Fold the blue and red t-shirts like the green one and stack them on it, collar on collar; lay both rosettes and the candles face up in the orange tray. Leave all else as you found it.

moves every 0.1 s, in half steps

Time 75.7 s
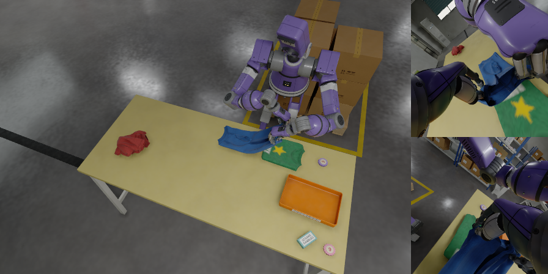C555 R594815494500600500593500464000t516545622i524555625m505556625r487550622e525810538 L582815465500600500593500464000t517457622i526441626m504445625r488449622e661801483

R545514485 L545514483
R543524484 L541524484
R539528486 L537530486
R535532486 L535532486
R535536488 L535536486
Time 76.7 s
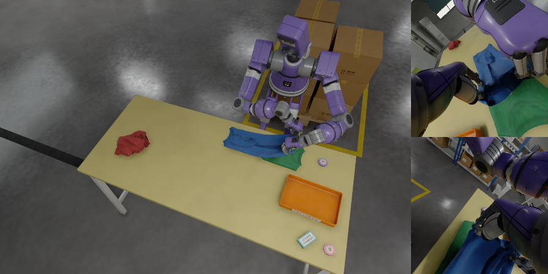C555 R613831487500600500593500464000t516545622i524555625m505556625r487550622e538816534 L601831457500600500593500464000t517457622i526441626m504445625r488449622e676807488

R527544492 L527542490
R525544491 L525544489
R522544493 L521544491
R518546493 L518546493
R514550495 L516548495
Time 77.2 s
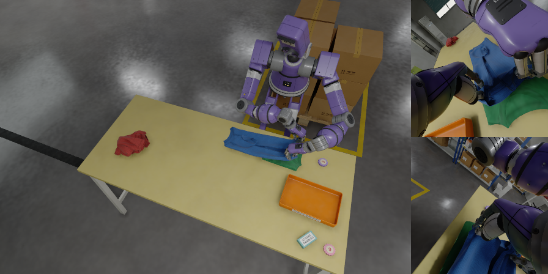C555 R619843485500600500593500464000t516545622i524555625m505556625r487550622e543820536 L607843455500600500593500464000t517457622i526441626m504445625r488449622e680811492

R512546495 L512548495
R510538497 L508540496
R506526498 L506528498
R502514500
L500504500
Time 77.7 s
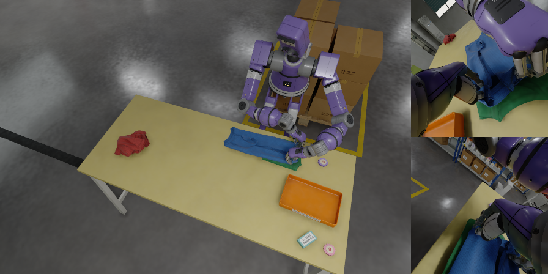C555 R622852484500600500593500464000t516545622i524555625m505556625r487550622e545823538 L610852454500600500593500464000t517457622i526441626m504445625r488449622e681813494

hold
hold
R502504502 L502504500
R502510502 L502510502
R504512504 L504514504
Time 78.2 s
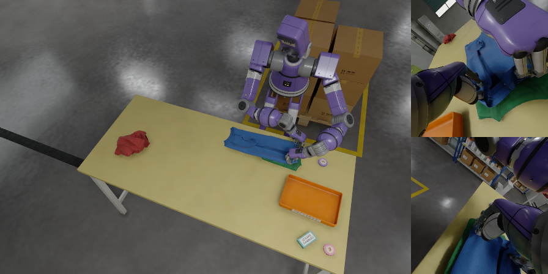C555 R622853484500600500593500464000t516545622i524555625m505556625r487550622e545823538 L610853454500600500593500464000t517457622i526441626m504445625r488449622e681814494

R504512504 L504512504
R504508502t502517492i496487494m500493497r500502500 L504508502t501482492i494517494m501506498r500499500
R504504498t500502499i497496498m499498499r500506500 L504504500t499497499i495508497m500500499r500495500
R504502498t500491502i498503500m499503500r500507500 L506502498t498507502i497501499m500497501r500492500
R506502498t500490503r500506500 L508502498t499508502i497501499m500496501
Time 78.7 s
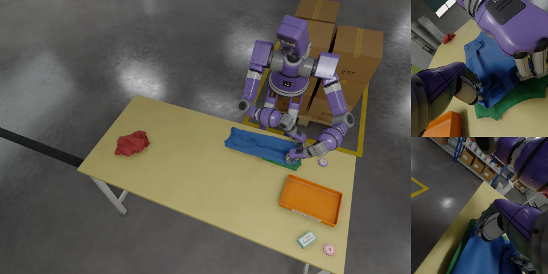C555 R623854484500600500593500464001t515541623i522557625m504557625r487556622e546824538 L611854455500600500593500464004t515461624i522442626m504443625r488443622e682814495

R506502496t501487502i499506500m500506500r500507500 L506504498t499510501i498497499m500494500r500494500
Rt500490502i499503500r500504500 L504502498t500507501i498498500m500497500r500498500
R504500498t500489501i500505500m500508501r500506500 L504500496t500507500i499495499m500496500r500496500
R504500498t500492500i500502500r500503500 L506500496t500502500i499496500
R506500496t500491499i500504500m501507500r500505500 L506500498t500503500i500493500m500496500r500495500
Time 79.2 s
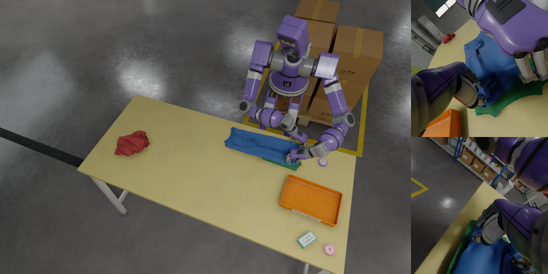C555 R624855484500600500593500464023t515526625i521563625m504566625r487563622e547824538 L612854454500600500593500464019t515471624i520436625m504437625r488437622e682814495

Rt500494499m500502500r500503500 L506502498m500497500
R504500498t500494500i500505500m500502500r500504500 L504500498t500503500i500493500m500496500r500495500
R504500498t500494500i500506500m500503500r500505500 L504500498i500496500r500497500
R506500498 L504500498t500504500i501494500m500495500r500496500
R506500498t500495500i500505500m500504500r500505500 L506500498i501499500m500497500
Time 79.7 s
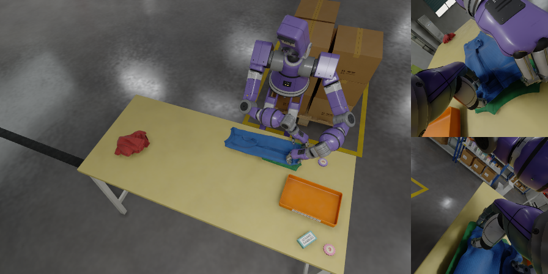C555 R626854483500600500593500464037t515518624i521570625m504570625r487570622e548824537 L613854454500600500593500464031t515475625i521427625m504431625r488431622e683814495

R504500498t500497500i500503500 L506500498t500505500i501499500m500496500r500496500
R504500498t501499500 L504500498
Rt501503500
Rt500504500
Rt500504500 Li500501501
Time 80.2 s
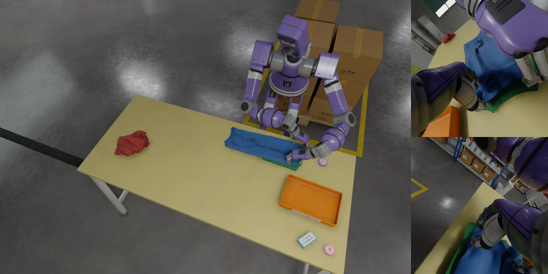C555 R626854483500600500593500464038t515519624i521572625m504573625r487573622e549824537 L614854453500600500593500464036t514479624i521427625m504428625r488427622e684814495

hold
hold
hold
R500482500 L500482500i500501499
R498462500 L500462500
R490438501 L492440502e505476484
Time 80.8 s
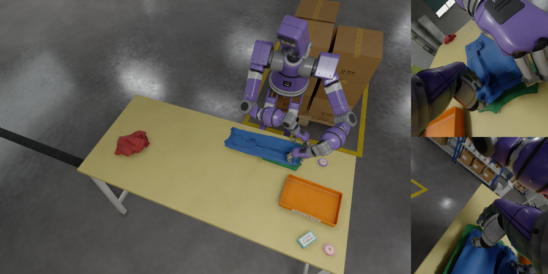C555 R626849483500600500593500464037t515521624i521572625m504573625r487573622e549822536 L614849453500600500593500464036t514479624i521428625m504428625r488427622e684812495

R477430509 L482430505
R453434513 L467432510
R435448520 L453448515
R423460524 L443460519
R418468525 L441466519
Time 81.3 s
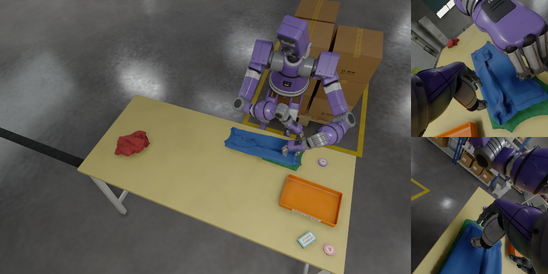C555 R611835488500600499593500464037t515521624i521572625m504573625r487573622e539818536 L603835457500600500593500464036t515479624i521428625m504428625r488427622e679808490

R416476527 L441474519
R416480529 L439478518
R418484529 L439484520
R416486529 L439486520
R416488531 L441488521
